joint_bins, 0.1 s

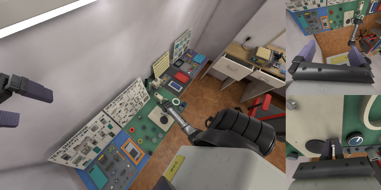R joints -16 7 18 87 8 -82 156, 223 -395 44, -15 -1 -99, 12 -99 0, 10. L joints 106 31 -76 97 121 -100 58, 460 83 753, -16 -22 -96, -26 -93 26, 94. Torso joints 605. Base. Camera 203 -47 972, 31 -34 -89, -74 -68 0

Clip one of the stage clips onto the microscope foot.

128 128 128 128 128 128 128 0 128 128 128 128 128 128 128 255 128 128 128 128
